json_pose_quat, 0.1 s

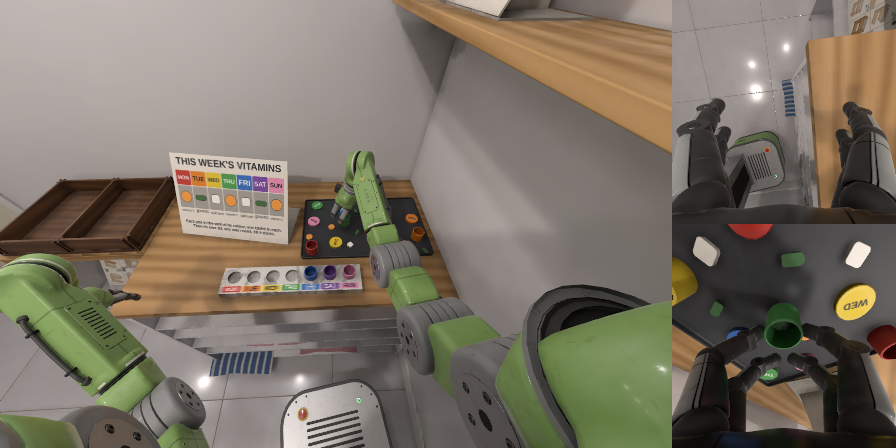R 683 -144 62, 15 19 -97, -78 63 0, 36, tips 18 -26 147, 18 26 147, -18 11 143, -18 -11 143. L 383 503 113, 8 27 -96, 96 -29 0, 126, tips 18 74 147, 18 -74 147, -18 -74 147, -18 74 147. Base. Camera 110 -14 692, 64 -12 -76, -19 -98 0
{"right": {"position": [0.683, -0.144, 0.062], "rotation": [0.111, -0.427, 0.896, 0.053], "gripper": 0.036, "thumb": [0.018, -0.026, 0.147], "index": [0.018, 0.026, 0.147], "middle": [-0.018, 0.011, 0.143], "ring": [-0.018, -0.011, 0.143]}, "left": {"position": [0.383, 0.503, 0.113], "rotation": [0.084, -0.794, -0.591, -0.113], "gripper": 0.126, "thumb": [0.018, 0.074, 0.147], "index": [0.018, -0.074, 0.147], "middle": [-0.018, -0.074, 0.147], "ring": [-0.018, 0.074, 0.147]}, "base": [0.000, 0.000, 0.000]}

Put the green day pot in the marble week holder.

{"right": {"position": [0.683, -0.143, 0.091], "rotation": [0.110, -0.427, 0.896, 0.053], "gripper": 0.022, "thumb": [0.018, -0.020, 0.146], "index": [0.018, 0.018, 0.145], "middle": [-0.018, 0.018, 0.145], "ring": [-0.018, -0.018, 0.145]}}
